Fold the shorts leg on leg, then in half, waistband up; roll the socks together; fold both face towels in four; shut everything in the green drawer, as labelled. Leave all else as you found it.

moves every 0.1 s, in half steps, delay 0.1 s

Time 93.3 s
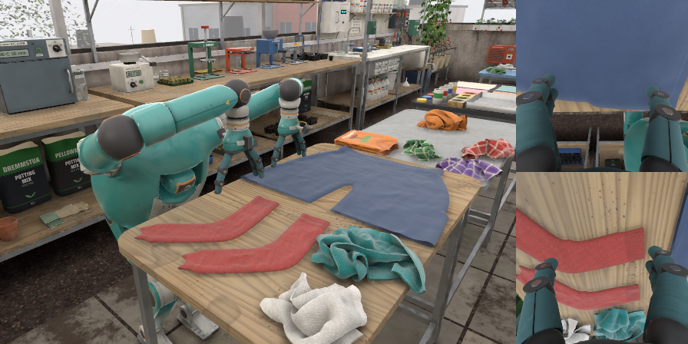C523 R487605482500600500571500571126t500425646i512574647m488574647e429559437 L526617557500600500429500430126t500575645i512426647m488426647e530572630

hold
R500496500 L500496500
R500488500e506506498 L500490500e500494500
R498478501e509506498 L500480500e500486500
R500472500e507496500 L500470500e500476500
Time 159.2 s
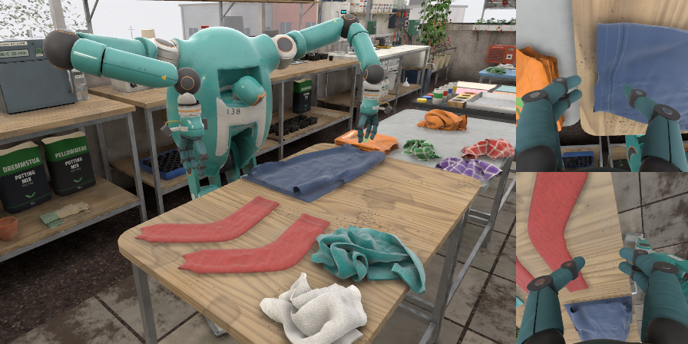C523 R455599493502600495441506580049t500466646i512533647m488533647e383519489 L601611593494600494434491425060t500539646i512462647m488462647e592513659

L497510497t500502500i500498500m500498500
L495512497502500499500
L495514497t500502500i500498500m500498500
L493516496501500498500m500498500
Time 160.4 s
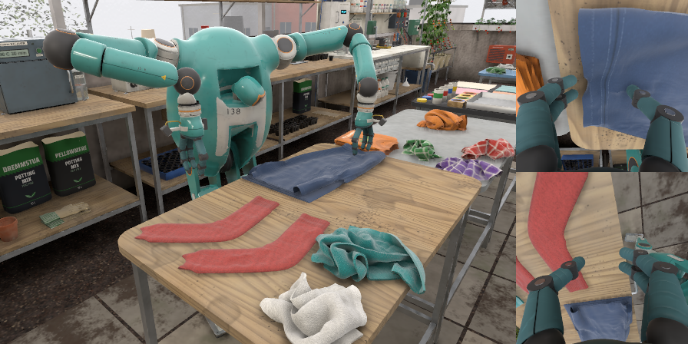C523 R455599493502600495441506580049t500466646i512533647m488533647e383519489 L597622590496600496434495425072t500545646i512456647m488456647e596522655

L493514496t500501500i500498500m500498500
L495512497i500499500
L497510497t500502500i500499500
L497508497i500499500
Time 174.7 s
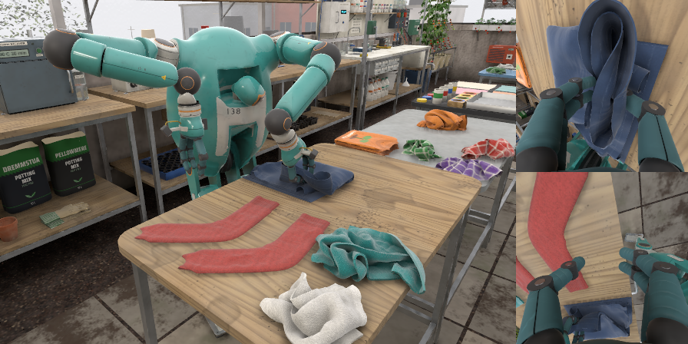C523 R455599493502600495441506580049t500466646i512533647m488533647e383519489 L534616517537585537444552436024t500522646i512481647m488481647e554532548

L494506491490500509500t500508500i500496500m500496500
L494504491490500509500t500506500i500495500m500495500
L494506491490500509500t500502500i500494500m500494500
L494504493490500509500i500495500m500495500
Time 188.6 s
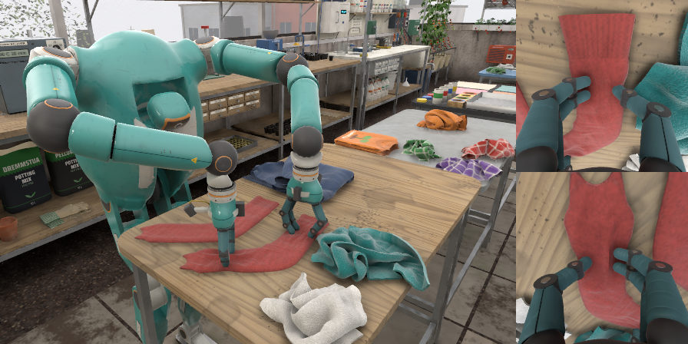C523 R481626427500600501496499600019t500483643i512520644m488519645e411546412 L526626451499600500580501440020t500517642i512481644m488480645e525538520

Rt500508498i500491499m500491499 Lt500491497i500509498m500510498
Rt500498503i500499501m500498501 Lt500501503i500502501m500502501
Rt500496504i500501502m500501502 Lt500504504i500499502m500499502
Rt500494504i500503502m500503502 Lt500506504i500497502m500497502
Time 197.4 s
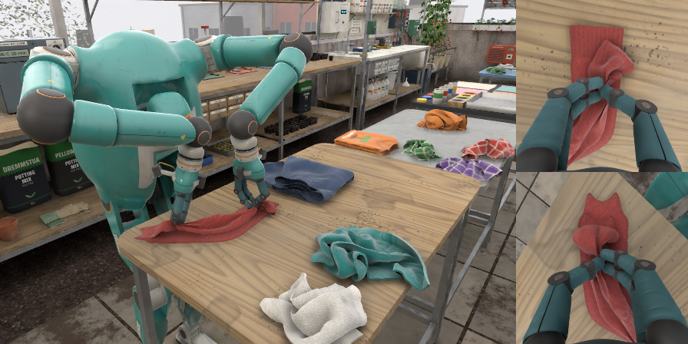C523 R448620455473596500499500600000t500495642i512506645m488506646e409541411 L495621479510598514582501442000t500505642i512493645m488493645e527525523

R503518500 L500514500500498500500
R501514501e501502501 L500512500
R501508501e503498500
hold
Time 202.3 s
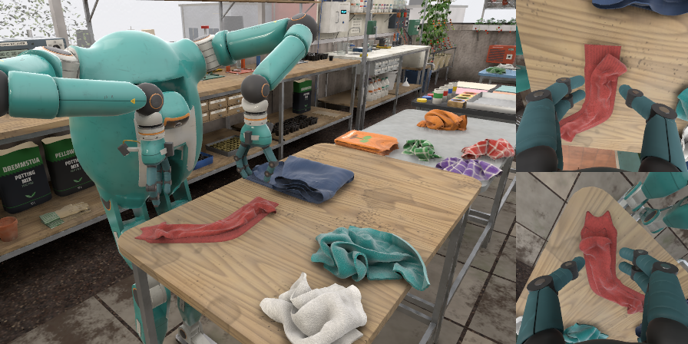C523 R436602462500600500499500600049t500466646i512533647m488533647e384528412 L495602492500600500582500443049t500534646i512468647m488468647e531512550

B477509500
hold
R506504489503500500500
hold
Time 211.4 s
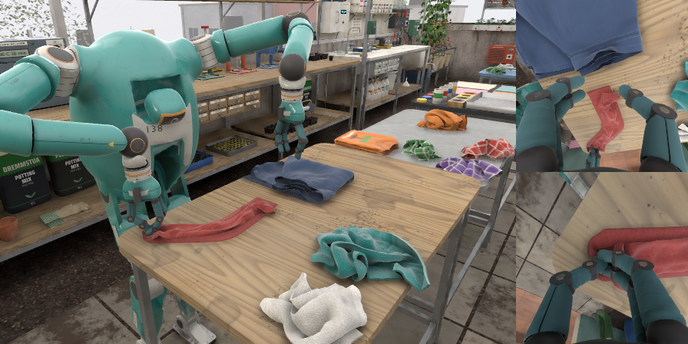C523 R429626456504600500600496504000t500499641i512502643m488501643e367545417 L522592506500600500551500414049t500534646i512467647m488468647e532510577

R503494500499500504500t500514492i500488495m500488494
R504486501500500506500
R506478500500500508500i500487494
R507474499499500510500i500486493m500489494
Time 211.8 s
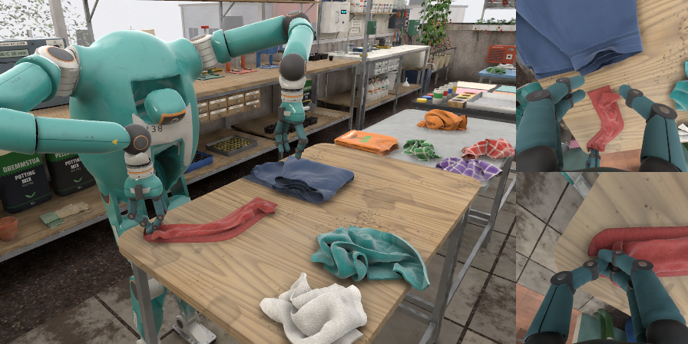C523 R430623456500600500600500504000t500500640i512503644m488499643e370544417 L522592506500600500551500414049t500534646i512467647m488468647e532510577

R510476501500500511500t500513492e531482500
R513478501500500514500m500489494
R513480501499500516500
R514484503500500514500
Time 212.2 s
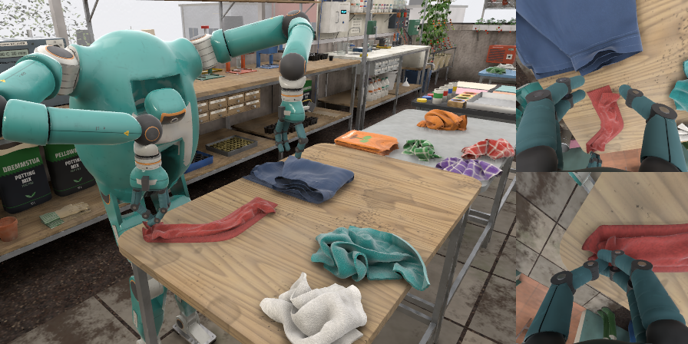C523 R432618456490599499599510504000t500500640i512502644m488499643e378541417 L522592506500600500551500414049t500534646i512467647m488468647e532510577

R517484500500502514500
R517488500500500514500
R514492500500500514500
R511494500500500511500
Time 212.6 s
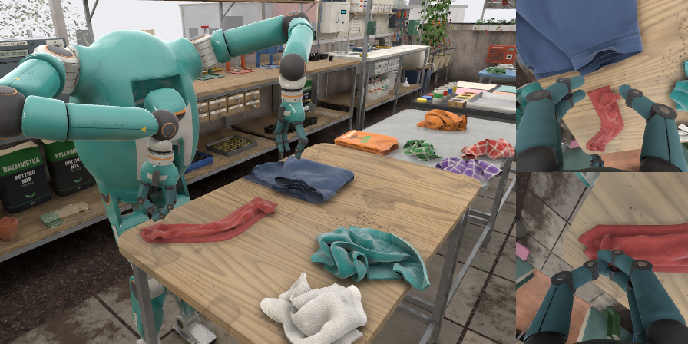C523 R436615456479598500598521503000t500500640i512502644m488499643e386540419 L522592506500600500551500414049t500534646i512467647m488468647e532510577

R510496501500500508500
R508500503500500506500t500509496i500491496m500493497
R507500501499500504500t500502499i500496498m500498499
Rt500496502i500501501m500502502
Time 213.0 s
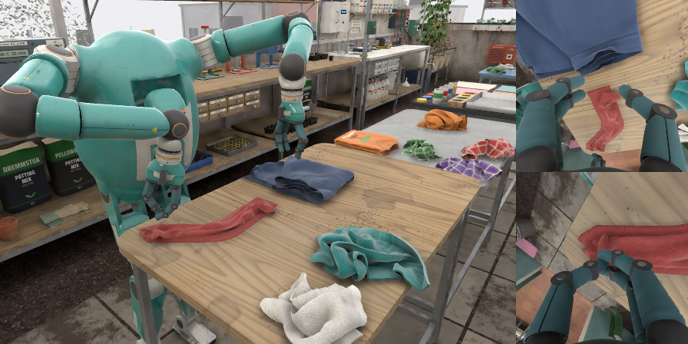C523 R437615456474597499597526503000t500500641i512503644m488500644e391540420 L522592506500600500551500414049t500534646i512467647m488468647e532510577

R501500499t500493503i500503502m500505503
Ri500503501m500505502
Rt500494502
hold
R497500500500500497500t500493502i500503501m500506502
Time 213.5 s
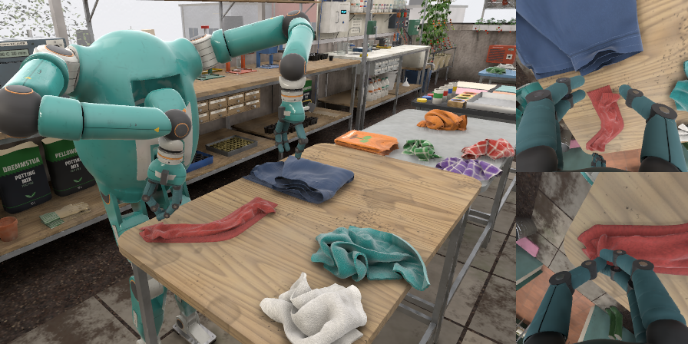C523 R438615456474597499597526503000t500497642i512505646m488501645e391540420 L522592506500600500551500414049t500534646i512467647m488468647e532510577

R494500500500500494500t500489502i500506501m500511502
R493500499501500493500t500487503i500507501m500514503 L500500500
R493502499500500492500i500507501m500510501
R493502499501500490500t500494501i500506500m500507500
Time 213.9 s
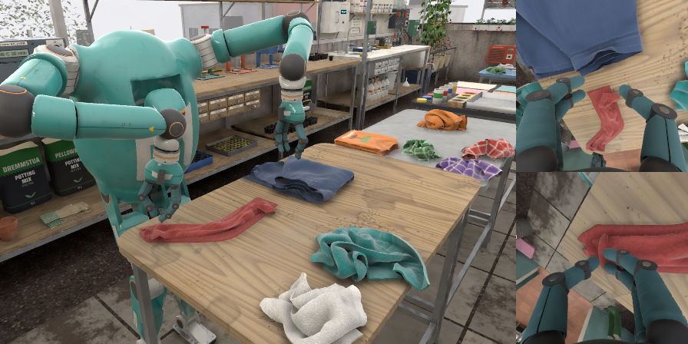C523 R436615456479598499598521503010t500485644i512512647m488513647e387540419 L522592506500600500551500414049t500534646i512467647m488468647e532510577

R492502500501500490500t500494501i500507500m500506500
R492502497500500489500t500496501i500505500m500504500
R493504499500500489500t500495500i500506500m500505500
R493504499500500489500t500496500m500504500
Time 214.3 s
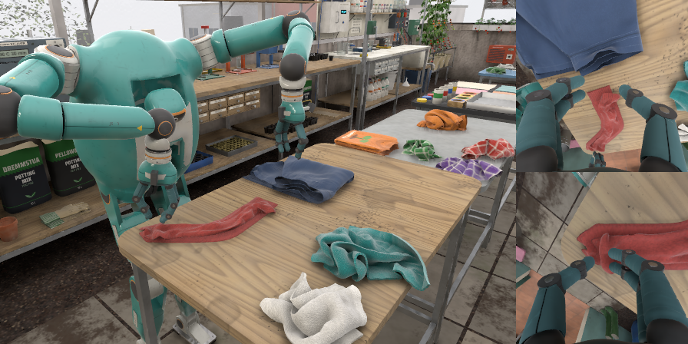C523 R435616456487599500599513503022t500480645i512518647m488519647e381540418 L522592506500600500551500414049t500534646i512467647m488468647e532510577

R493506499500500489500t500496500i500504500m500504500
R493506499501500487500t500496500i500505500m500505500
R493508499501500487500t500496501i500505500
R494508497500500486500t500495501i500506500m500506500
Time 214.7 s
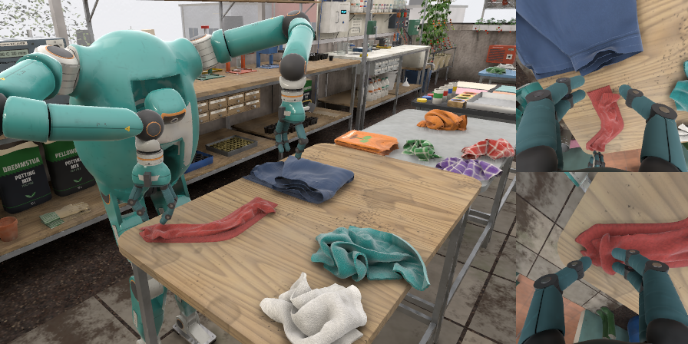C523 R433617455497600500600503503032t500475645i512524647m488524647e375540417 L522592506500600500551500414049t500534646i512467647m488468647e532510577

R496508499500500486500i500504500m500504500
R497508500501500490500t500496500i500504500m500504500
R500510500500500494500
R500514500500500497500
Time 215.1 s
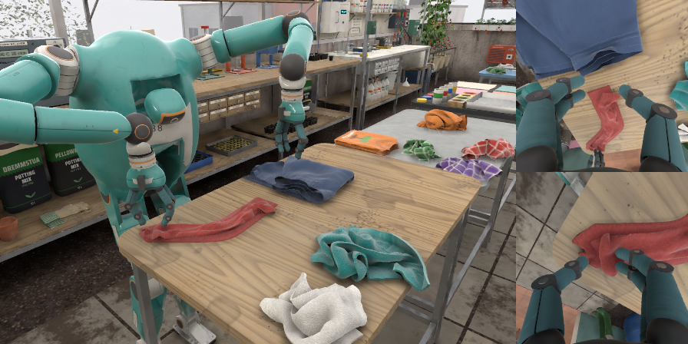C523 R433619455505600500600495503041t500470646i512528647m488529647e370541417 L522592506500600500551500414049t500534646i512467647m488468647e532510577

R499516501
R500516500
R500518500
R500518500
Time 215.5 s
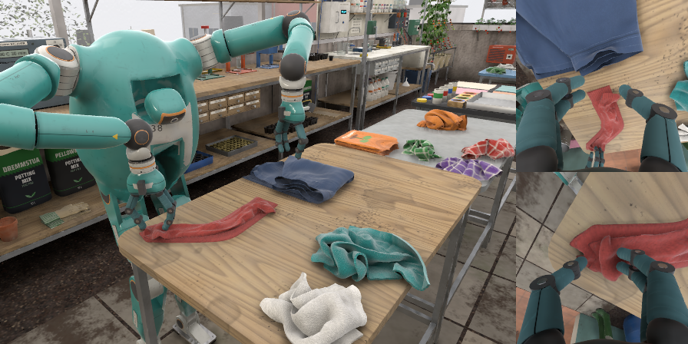C523 R433622455505600500600495503042t500470646i512529647m488529647e370543417 L522592506500600500551500414049t500534646i512467647m488468647e532510577

R500516500
R500516500
R500516500
hold
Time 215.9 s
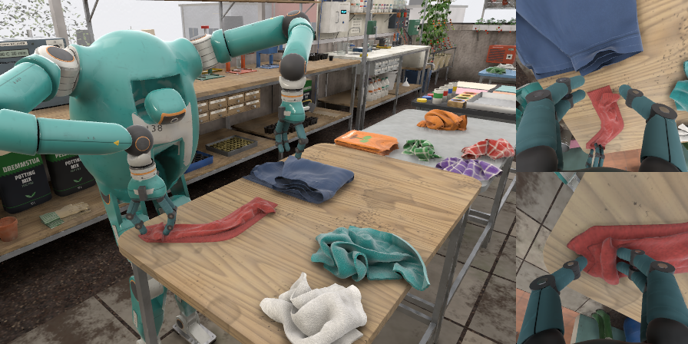C523 R433625455505600500600495503042t500470645i512529647m488529647e370545418 L522592506500600500551500414049t500534646i512467647m488468647e532510577

Ri500501500
Rm500501499
hold
Rm500499500
R501508499t500504500i500497500m500496500
R503508500500500497500t500503500m500498500
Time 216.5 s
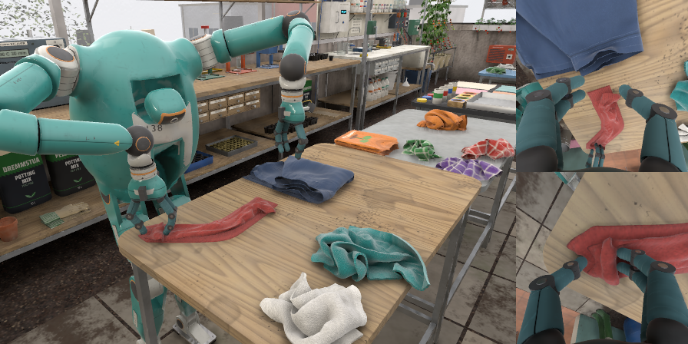C523 R433625455504600500600496503042t500470645i512529646m488529646e370545418 L522592506500600500551500414049t500534646i512467647m488468647e532510577

R506508500t500505499i500497499m500497499
Rt500512497i500491498m500492498
R506508500t500500501i500499500m500500501
Rt500506499i500495499m500495499
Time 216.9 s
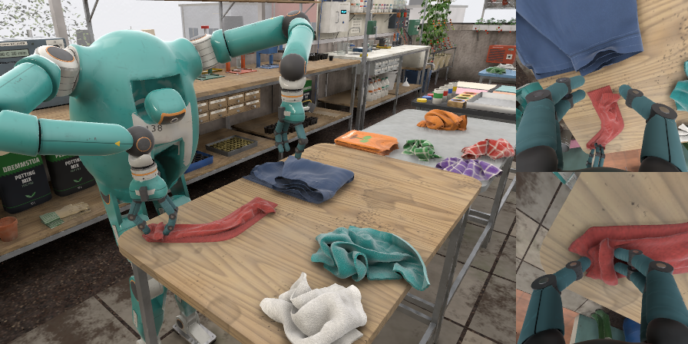C523 R434626455506600500600494503028t500478644i512523645m488524645e371546418 L522592506500600500551500414049t500534646i512467647m488468647e532510577

R503504500t500499502i500500502m500500502
R503506500t500501501i500500501m500500501
R504506499t500508498i500494499m500493499
R506506500t500519493i500486496m500485496
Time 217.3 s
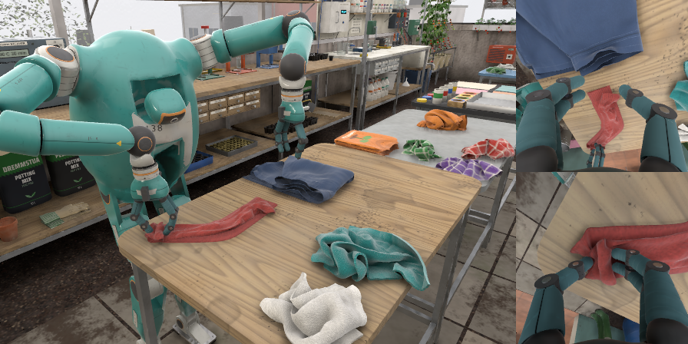C523 R435626455506600500600494503024t500480644i512521645m488521646e371546418 L522592506500600500551500414049t500534646i512467647m488468647e532510577

R506506500t500523490i500483494m500482494
R503504500t500515494i500487496m500486496
R503502500t500511496i500488497m500489497
R503502500500500497500
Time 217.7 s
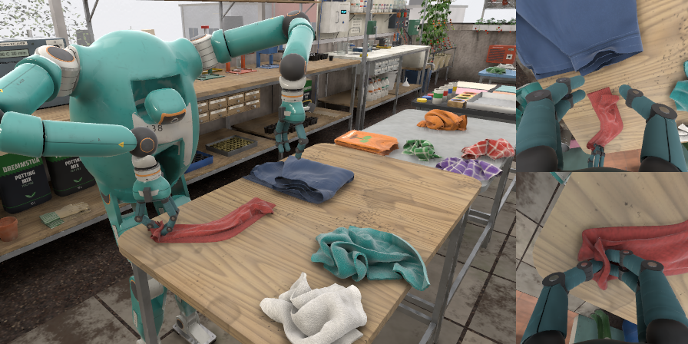C523 R436626455506600500600494503001t500493640i512511643m488511643e372546418 L522592506500600500551500414049t500534646i512467647m488468647e532510577

R503502500t500513494i500488496m500488496
R503502500t500514493i500487495
R506504500t500515493m500488495
R506504500
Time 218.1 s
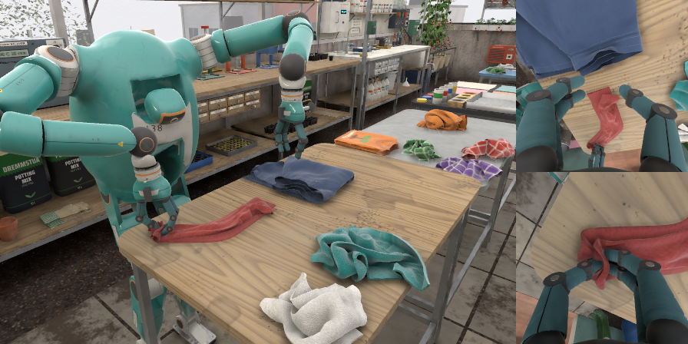C523 R437626455507600500600493503000t500492641i512510644m488510644e372547418 L522592506500600500551500414049t500534646i512467647m488468647e532510577

R506504500m500488495
Ri500487495m500487495
Rt500516492
R503506500500500503500
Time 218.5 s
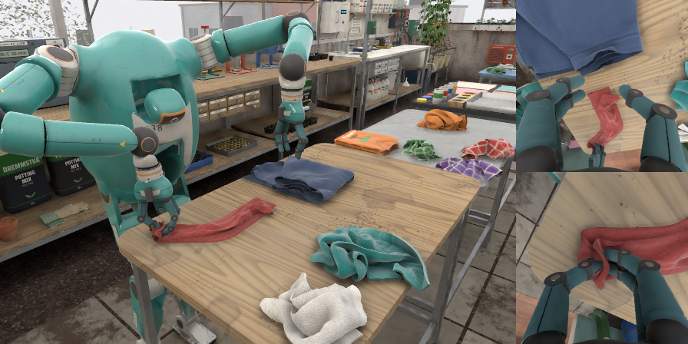C523 R437626455507600500600493503000t500492642i512510644m488509644e373547418 L522592506500600500551500414049t500534646i512467647m488468647e532510577

Ri500486495
R500506500i500486494
hold
Rm500487494
Rt500517491
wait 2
R500502500500500503500
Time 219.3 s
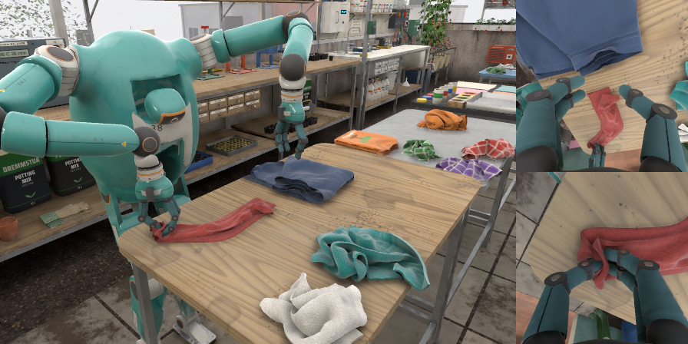C523 R438626455506600500600494503000t500492642i512509644m488509644e373547418 L522592506500600500551500414049t500534646i512467647m488468647e532510577

R503496500500500506500
R503490500501500507500
R504484501500500508500e521484499
R507480501499500510500
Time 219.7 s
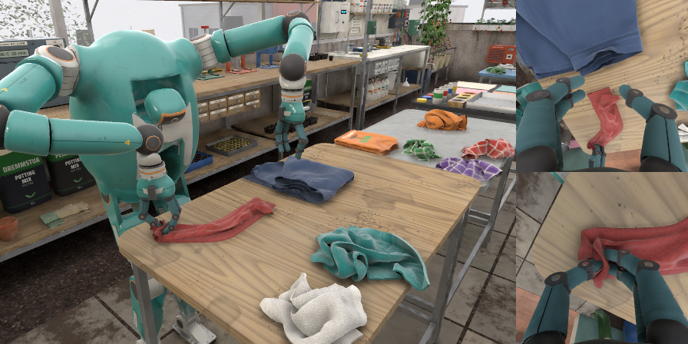C523 R438624455501600500600499503000t500493642i512510644m488509644e377545418 L522592506500600500551500414049t500534646i512467647m488468647e532510577

R508478500499500513500m500486494
R511478500499500516500
R513478501500500517500
R514480503500500520500
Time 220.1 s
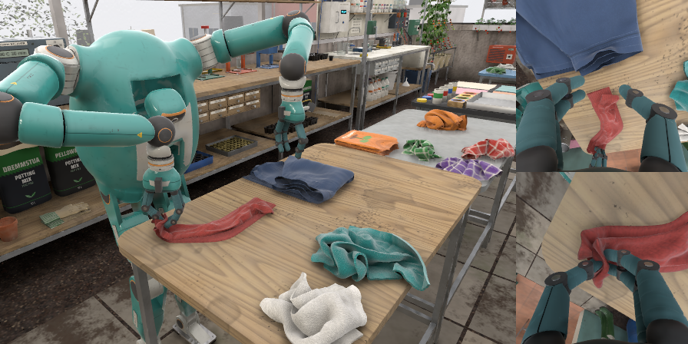C523 R440619456490600500599510503000t500493642i512509644m488509644e384542418 L522592506500600500551500414049t500534646i512467647m488468647e532510577

R517482503500500520500
R517486503500500520500
R520486503498500521500
R521488502498500521500
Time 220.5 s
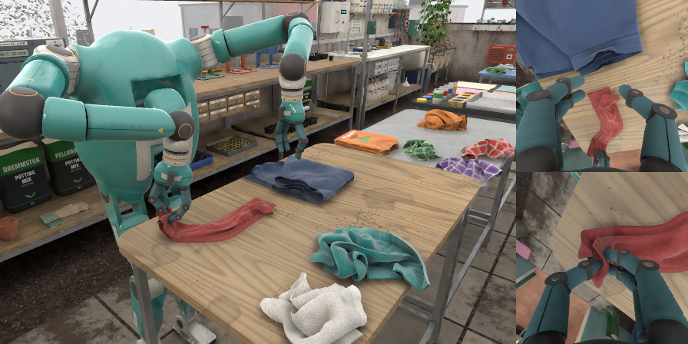C523 R444615456475597499597525503000t500492642i512509644m488509644e395541421 L522592506500600500551500414049t500534646i512467647m488468647e532510577

R521492502498500518500i500486494
R518494502500500514500
R517496503501500513500
R516498501500500511500i500486494
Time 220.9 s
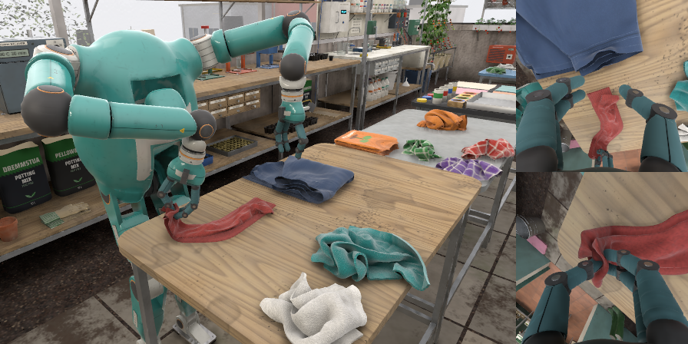C523 R448614456463593499593537503000t500492642i512509644m488509644e405541425 L522592506500600500551500414049t500534646i512467647m488468647e532510577

R513498501499500510500
R510498501499500507500
R507500501500500506500t500518490
hold
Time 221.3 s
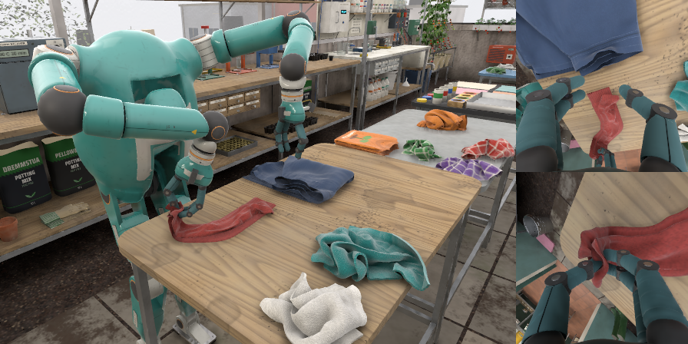C523 R450613457458591499591542503000t500492642i512509644m488508644e409542427 L522592506500600500551500414049t500534646i512467647m488468647e532510577

hold
hold
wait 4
R503502500500500503500
R506502500
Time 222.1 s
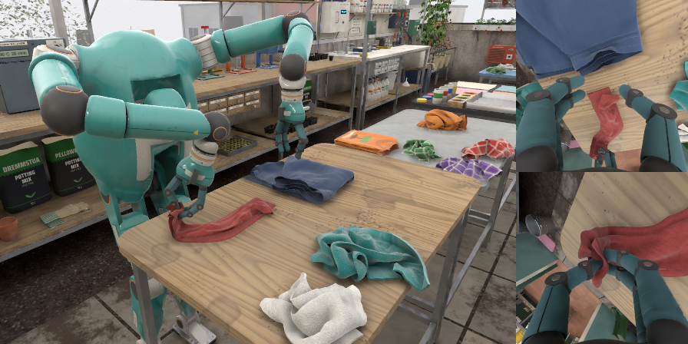C523 R450613456457590499590543503000t500492643i512509644m488508644e410542428 L522592506500600500551500414049t500534646i512467647m488468647e532510577

R508502500500500506500
R508500500500500508500
R510502501499498510500e527496516
R514506500499498510500e532492521
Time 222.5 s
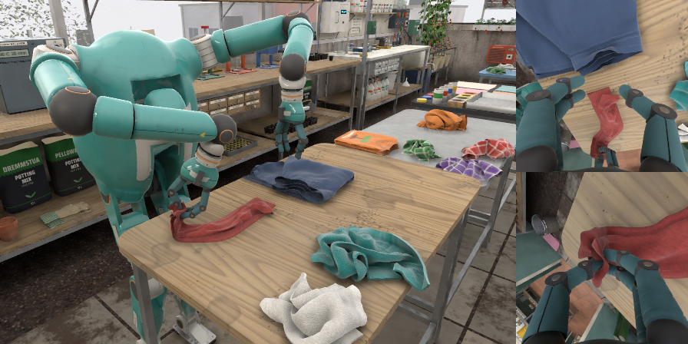C523 R452614457452588498588548503000t500492643i512509644m488508644e414542430 L522592506500600500551500414049t500534646i512467647m488468647e532510577

R518508502500500511500e537496526
R518508502500500514500e539500528
R517512500499500516500e541504533
R517514500499500516500e539504534
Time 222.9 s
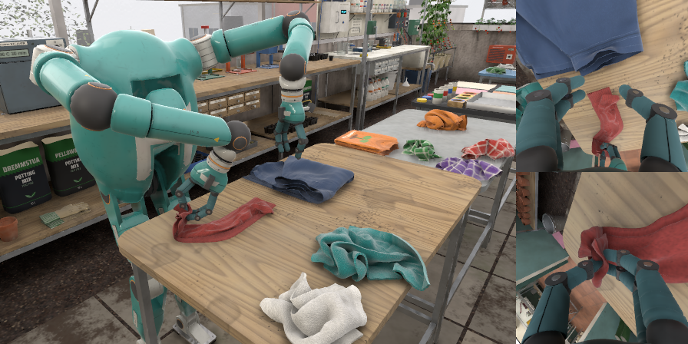C523 R455616457443582498582557503000t500492643i512509644m488508644e423542437 L522592506500600500551500414049t500534646i512467647m488468647e532510577

R517516500499500513500e537508537
R514522503500500511500i500486494e532514536
R513520501500500508500e525516531
R508522500499500507500e521520527
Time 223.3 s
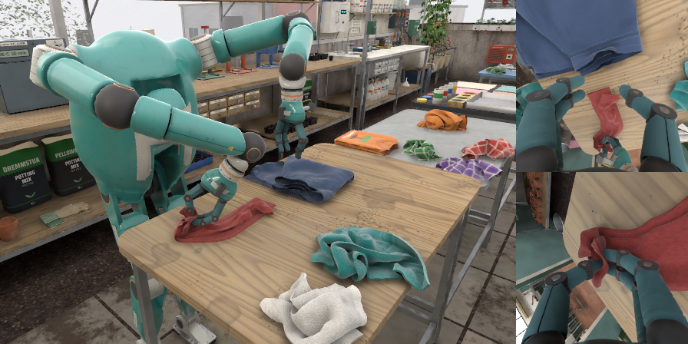C523 R459620457436577498577564502000t500492643i512508644m488508644e430545444 L522592506500600500551500414049t500534646i512467647m488468647e532510577

R506518500500500506500
R504514501501500504500
R503508500500500503500
hold
